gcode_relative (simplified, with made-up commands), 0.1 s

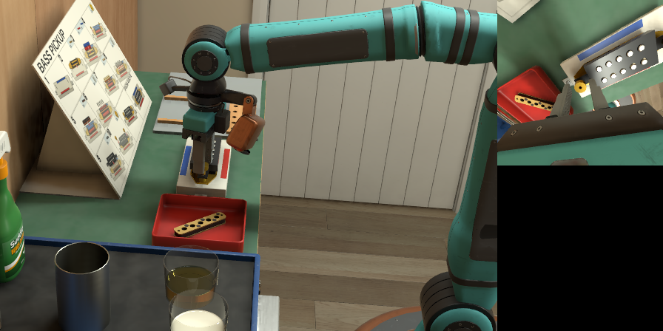R 603 7 65, 0 0 -100, -22 -98 0, 33. Camera 448 1371 858, 4 -86 -50, -99 -9 7

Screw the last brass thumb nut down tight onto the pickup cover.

G91 G1 X-0.4 Y-0.4 Z0.0 A0.0 B0.0 C-11.4 S12.4
